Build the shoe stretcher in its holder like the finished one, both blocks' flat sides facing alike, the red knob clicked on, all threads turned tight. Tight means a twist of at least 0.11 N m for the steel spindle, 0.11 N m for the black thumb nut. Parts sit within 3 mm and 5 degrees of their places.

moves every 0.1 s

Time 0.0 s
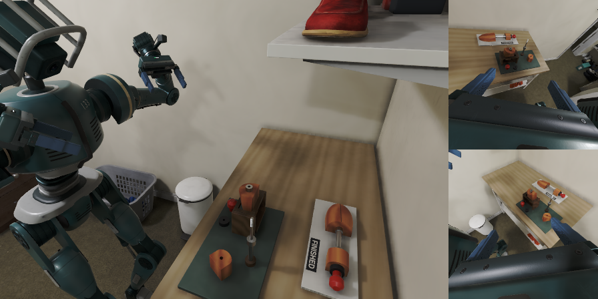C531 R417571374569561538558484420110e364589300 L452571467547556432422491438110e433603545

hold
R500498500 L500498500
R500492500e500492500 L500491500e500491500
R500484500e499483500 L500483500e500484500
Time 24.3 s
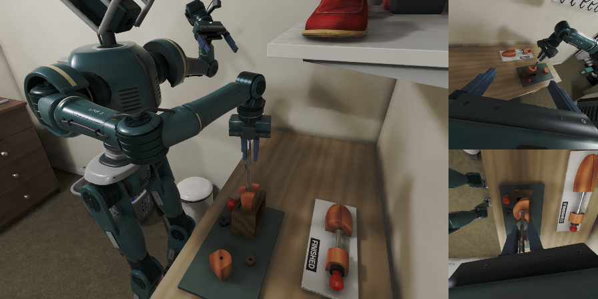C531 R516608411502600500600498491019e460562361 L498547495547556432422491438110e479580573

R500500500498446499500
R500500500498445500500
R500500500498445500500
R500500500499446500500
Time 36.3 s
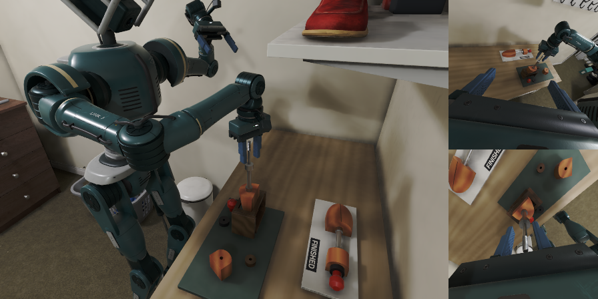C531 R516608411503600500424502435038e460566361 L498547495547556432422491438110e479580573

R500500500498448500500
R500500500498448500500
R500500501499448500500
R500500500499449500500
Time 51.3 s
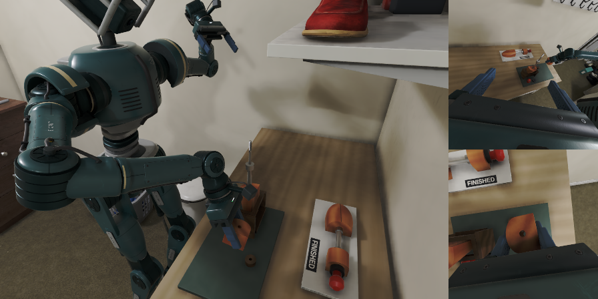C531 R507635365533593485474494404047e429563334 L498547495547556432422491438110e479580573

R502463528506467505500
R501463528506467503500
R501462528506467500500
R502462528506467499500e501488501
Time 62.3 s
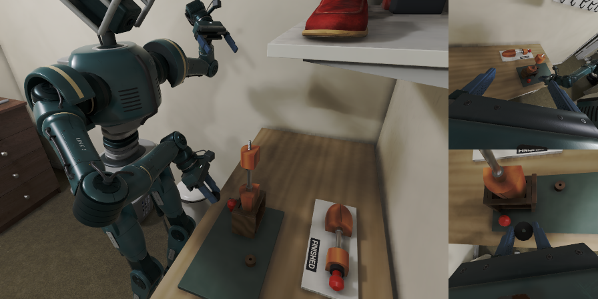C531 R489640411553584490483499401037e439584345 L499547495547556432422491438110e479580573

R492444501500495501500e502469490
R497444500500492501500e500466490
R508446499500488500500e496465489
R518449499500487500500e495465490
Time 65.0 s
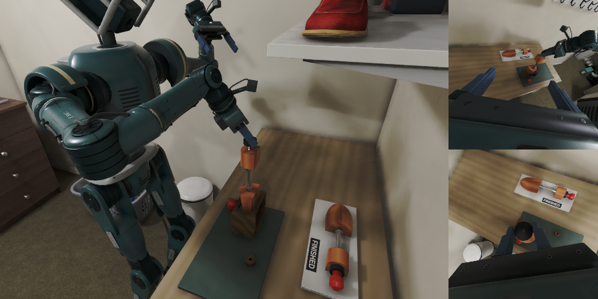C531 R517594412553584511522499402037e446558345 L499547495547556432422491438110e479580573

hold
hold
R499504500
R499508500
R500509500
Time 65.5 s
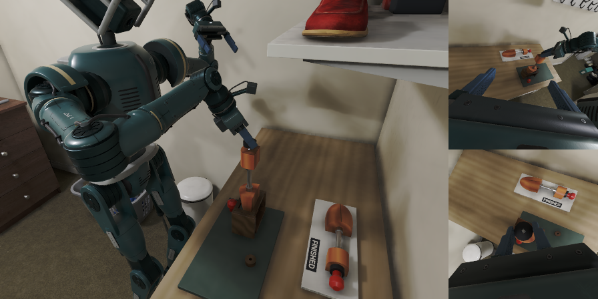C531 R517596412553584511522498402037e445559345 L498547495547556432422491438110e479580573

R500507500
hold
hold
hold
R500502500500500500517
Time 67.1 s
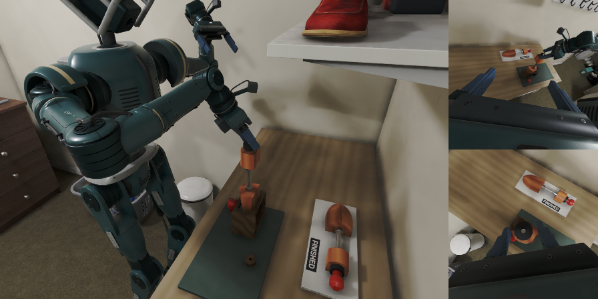C531 R517595412549586510541487410054e446557346 L498547495547556432422491438110e479580573

R499491500480466503500
R499491500480463504500
R500493500480461504500
R499495500481459504500
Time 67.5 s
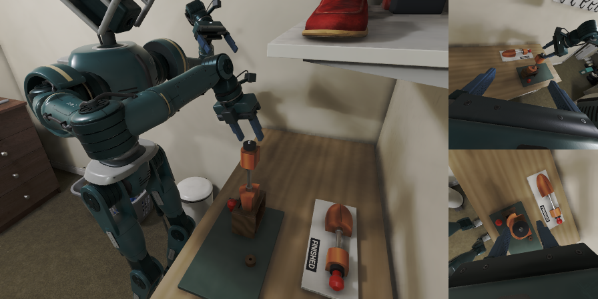C531 R517592411538592508582470452054e449550349 L498547495547556432422491438110e479580573

R499497500483459505500
R499499499484459505500
R499500499486458505500
R499502500487457506500
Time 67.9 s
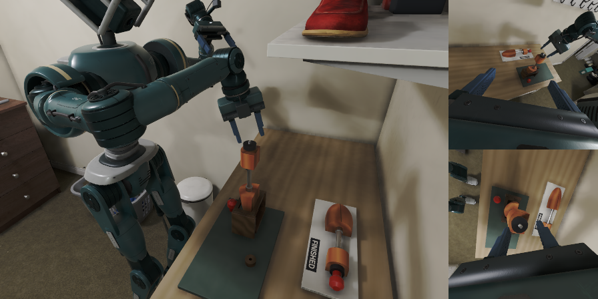C531 R516591411525597505595474518054e453548353 L499547495547556432422491438110e479580573

R500505500488457506500
R500507500490457506500
R499508500491457507500
R499509500492457507500
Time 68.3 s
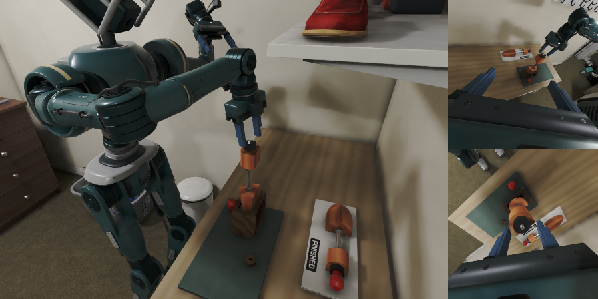C531 R516594411511599502565491576054e457548358 L498547495547556432422491438110e479580573

R499510500495461506500
R499510500497467506500
R499508500498476505500
R500505500499485503500
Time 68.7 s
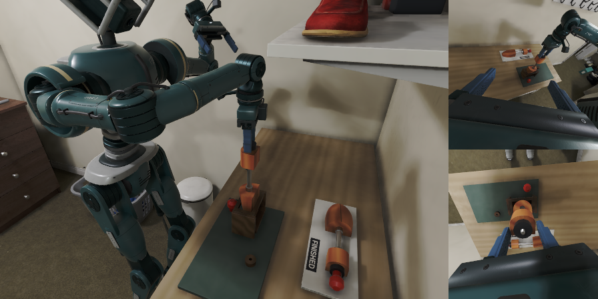C531 R516598411501600501521499598054e459551361 L499547495547556432422491438110e479580573

R500503500499492501500
hold
hold
hold
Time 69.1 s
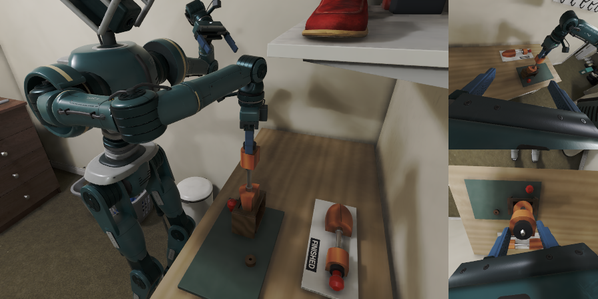C531 R516598411500600500513500599054e460551362 L498547495547556432422491438110e479580573

R500500499500503500478
R501501499500509500500
R501501499500527500500
R500501500500545500500
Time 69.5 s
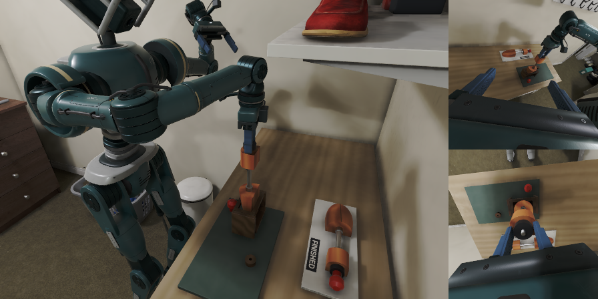C531 R516599411500600500533500594037e460551362 L498547495547556432422491438110e479580573

R500500500500552500500e499494500
R500500500500553500500
R500500500500553500494
R500500500500553500500
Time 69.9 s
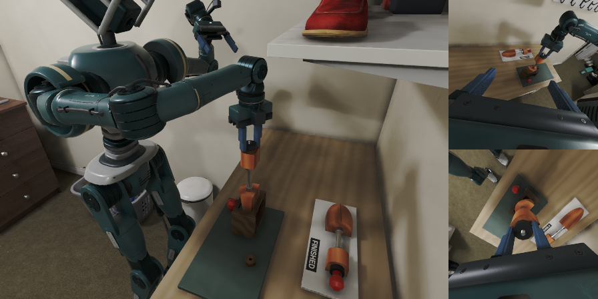C531 R516599411500600500591500541036e460549362 L498547495547556432422491438110e479580573

R500500500500553500500
R500500500500553500500
R500500500500553500500
R500500500500553500500
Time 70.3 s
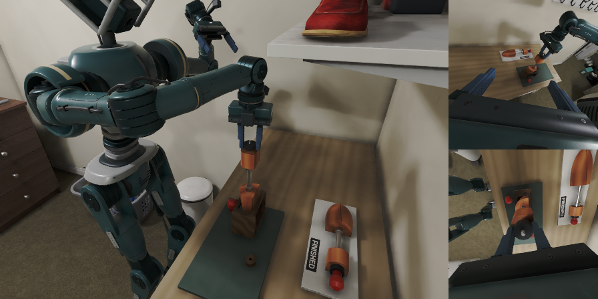C531 R516599411500600500593500462036e459548362 L499547495547556432422491438110e479580573

R500500499500553500500
R500500499500553500500
R499500500500553500500e499493501
R499500500500553500500
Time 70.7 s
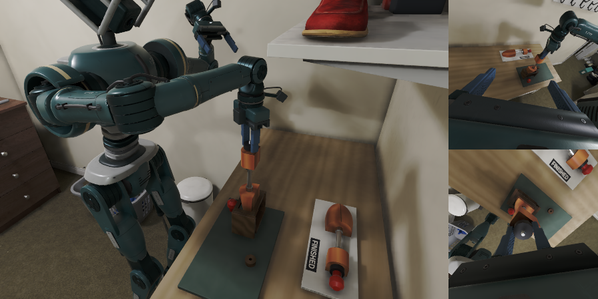C531 R516599411501600500536500407036e459546362 L499547495547556432422491438110e479580573

R500500500500553500500
R500499500500554500500
R500499500500553500500
R500499500500553500500
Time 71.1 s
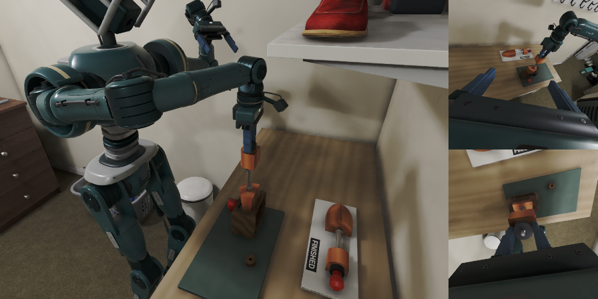C531 R516599411501600500457500410036e459544362 L499547495547556432422491438110e479580573

R500499500501553500500
R500499500501553500500
R500499500500553501500
R500499500500553501500e499490503
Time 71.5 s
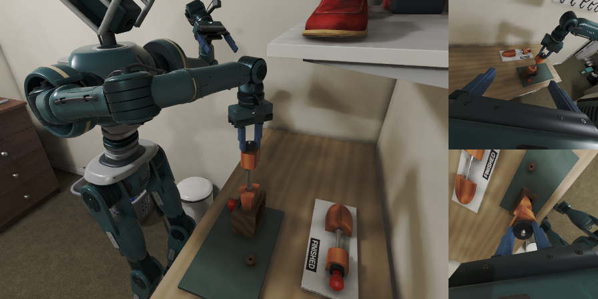C531 R516599411501600500405500470036e458542363 L499547495547556432422491438110e479580573

R500499500500553500500
R499499500500550500500
R499499500501531500500
hold
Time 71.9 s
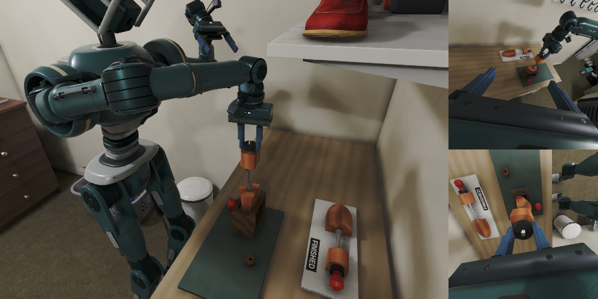C531 R516599411501600500407501536036e458538363 L499547495547556432422491438110e479580573

R500499500500502500500
hold
hold
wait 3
R499498500
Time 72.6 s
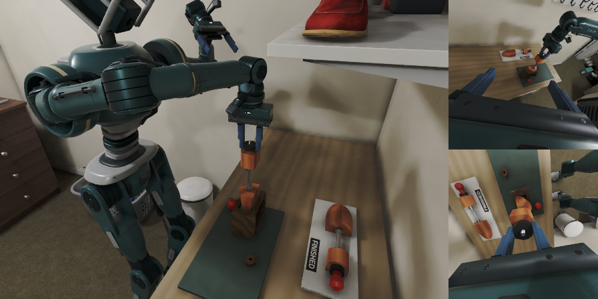C531 R516599411501600500407501537036e458538363 L499547495547556432422491438110e479580573

hold
hold
hold
R500497500500497501515
R500497500500490501500
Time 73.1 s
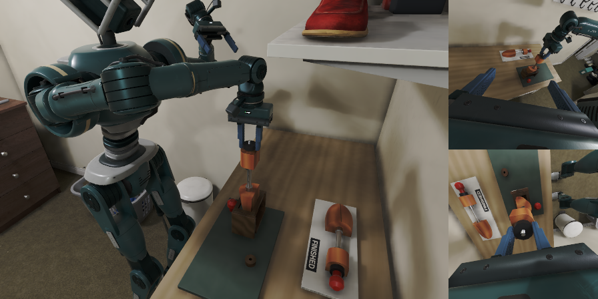C531 R516598411500600500407500536039e458538363 L499547495547556432422491438110e479580573

R499498500500473500500
R499500500500455500500
R500500500500447500500
R500500500499446500500
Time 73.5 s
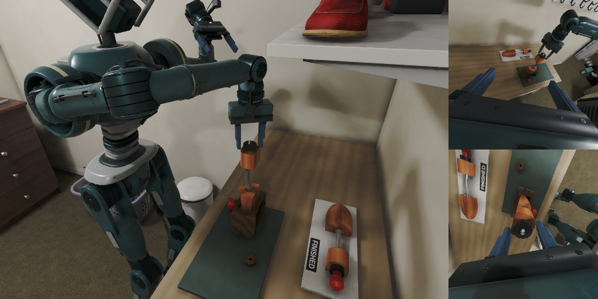C531 R515598411500600500403500477051e458540363 L498547495547556432422491438110e479580573

R500500500499446500500
R500501500500446500500
R500500500500446500500
R500500500500445500500
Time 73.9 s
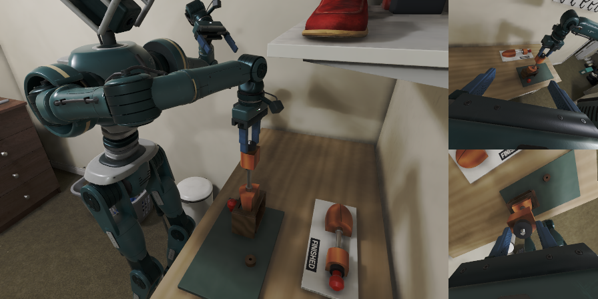C531 R516598411500600500451500413051e459543362 L499547495547556432422491438110e479580573

R500500500500445500500
R500500500499446500500
R500500500499446500500
R500501500500446500500
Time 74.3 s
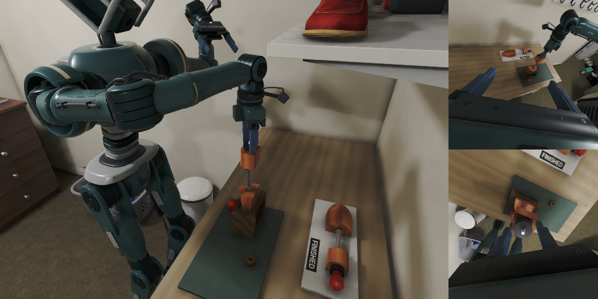C531 R516598411500600499532499405051e459546362 L498547495547556432422491438110e479580573

R500501500500446500500
R500500500500446500500
R500500500500446500500
R500500500500446500500
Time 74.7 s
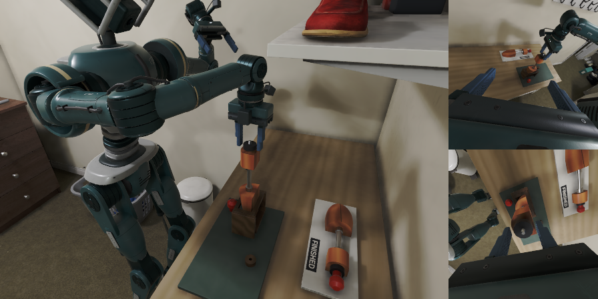C531 R516598411500600500592500460051e459548362 L498547495547556432422491438110e479580573

R500500500500446500500
R500500500499445500500
R500500500499446500500
R500500500500446500500
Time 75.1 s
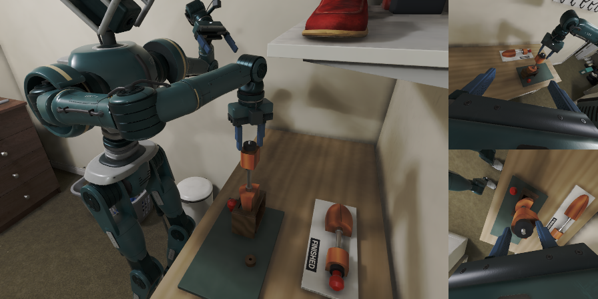C531 R516598411500600499591500541051e459550362 L498547495547556432422491438110e479580573

R500500500500445500500
R500500500500445500500
R500500500500446500500
R500500500499446500500
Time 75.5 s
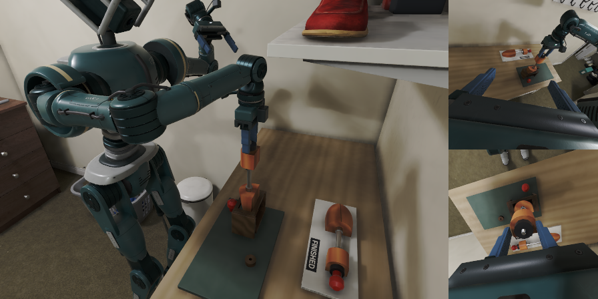C531 R516598411500600500531500595051e460551361 L498547495547556432422491438110e479580573

R500500500499446500500
R500500501500450500500
R500500500500469500500
R500500500500489500500
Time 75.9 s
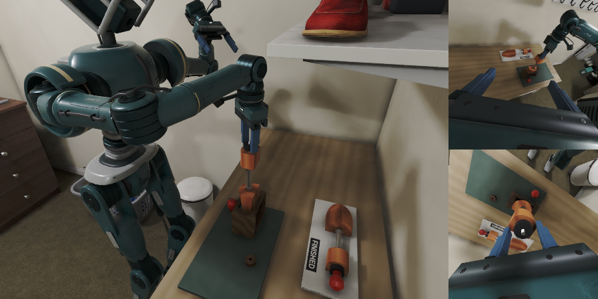C531 R516598411500600500464500593051e460552362 L498547495547556432422491438110e479580573

R500500500
hold
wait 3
R500501500
hold
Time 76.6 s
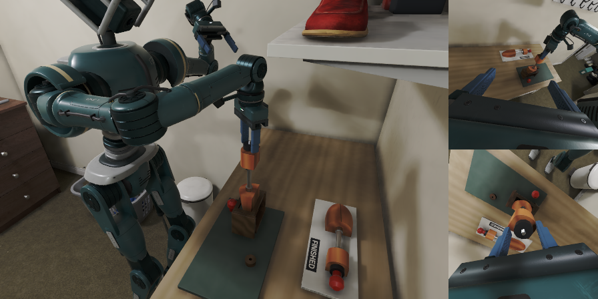C531 R516598411500600500463500593051e460552362 L498547495547556432422491438110e479580573

hold
hold
R500501500500503500481
R501502500500509500500
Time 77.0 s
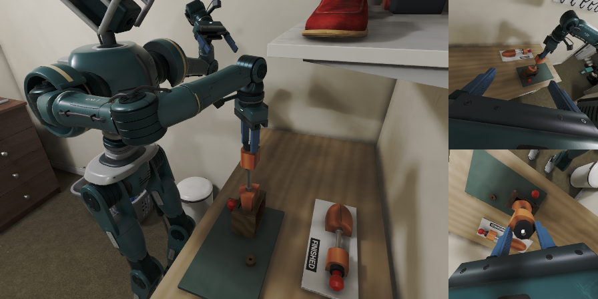C531 R516598411500600500466500594043e460552361 L498547495547556432422491438110e479580573

R501501501500527500500e500496501
R500500501500545500500
R500500500500553500500
R500500500500555500494
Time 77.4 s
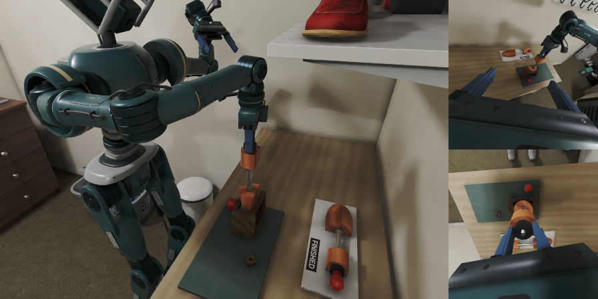C531 R516599411500600500533500594037e460551362 L498547495547556432422491438110e479580573

R500500500501555500500
R500500500501554500500
R500500500500554500500
R500500500500555500500
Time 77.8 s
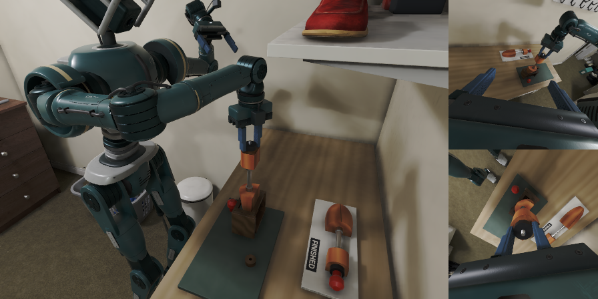C531 R516599411501600500592500539037e460550362 L498547495547556432422491438110e479580573

R500500500501555500500
R500500500501554500500e499494500
R500500500501554500500
R500500500501555500500
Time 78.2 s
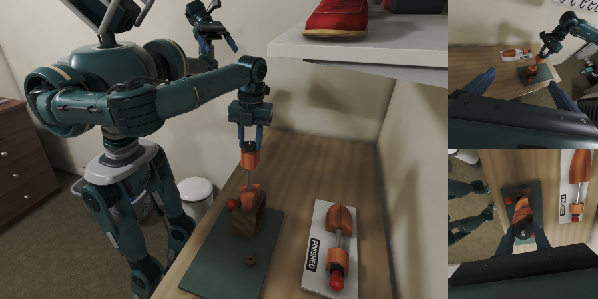C531 R516599411501600500591499458037e459548362 L498547495547556432422491438110e479580573

R500499500501555501500
R500499500501555501500
R499499501500554500500
R499499501500554500500
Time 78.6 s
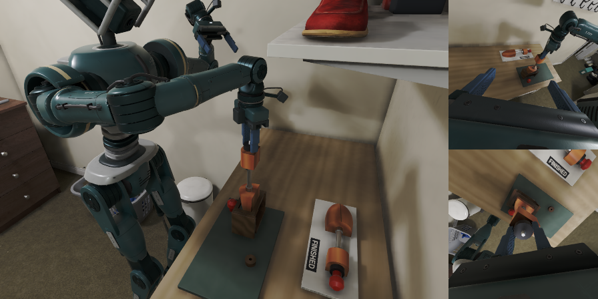C531 R516599411501600499529499404037e459546362 L499547495547556432422491438110e479580573

R500499500501555500500
R500499500501555500500
R500499500501555500500
R500499501501555500500
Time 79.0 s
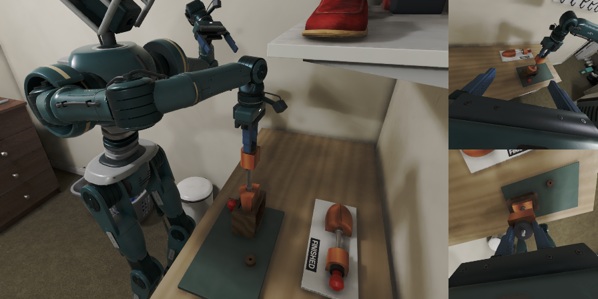C531 R516599411500600499448500415037e459545362 L499547495547556432422491438110e479580573

R500499501501554500500e498490501
R500499500501554500500
R500499500501555500500
R500499500501555500500
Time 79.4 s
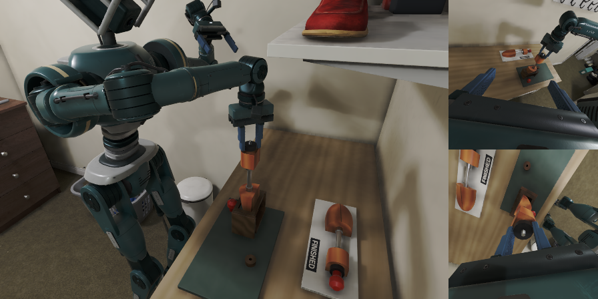C531 R516599411500600500402500481037e458541363 L499547495547556432422491438110e479580573

R500499500500554500500
R500499501500550500500
R500499500500531500500
R500499500500511500500
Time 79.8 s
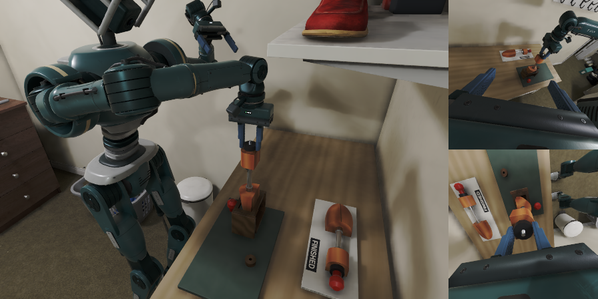C531 R516599411500600500408500539037e458539364 L499547495547556432422491438110e479580573

hold
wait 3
R499498500
hold
hold
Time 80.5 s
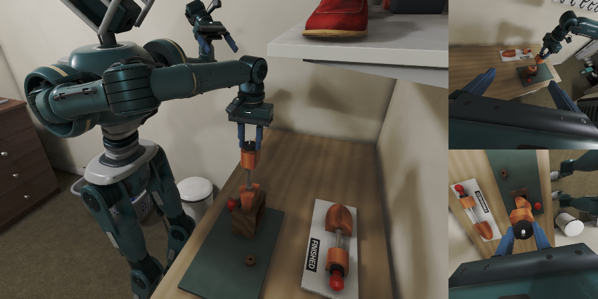C531 R516599411500600500408500539037e458539364 L499547495547556432422491438110e479580573

hold
R500497500500497500514
R500497501500491500500
R499498501500473500500
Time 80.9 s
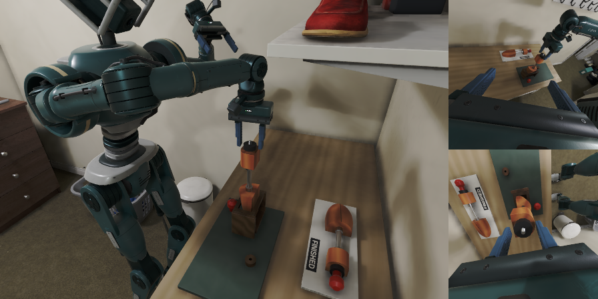C531 R516598411500600500404500528051e458539364 L498547495547556432422491438110e479580573

R499500500500455500500
R500501499500447500500
R500501500500446500500
R500500500499446500500
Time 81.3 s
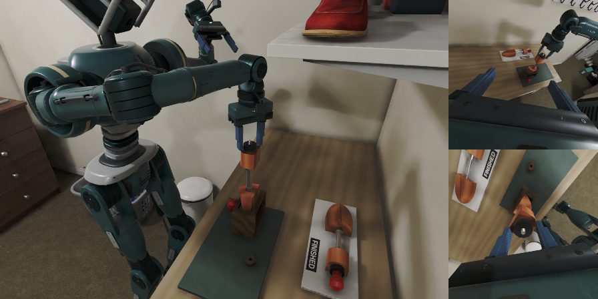C531 R516598411500600500413500451051e458542363 L498547495547556432422491438110e479580573

R500500500499445500500
R500500500500445500500
R500500500500446500500
R500500500499446500500
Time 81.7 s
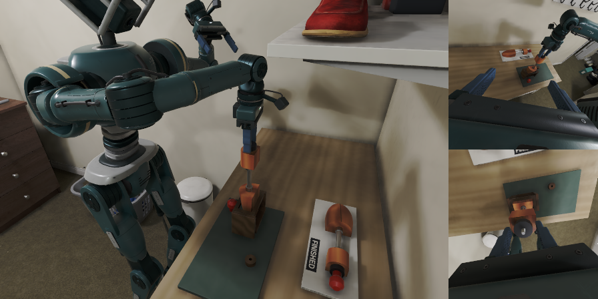C531 R516598411500600500478500402051e459544362 L498547495547556432422491438110e479580573

R500500500500445500500
R500500500500446500500
R500501499500446500500
R500500500500446500500
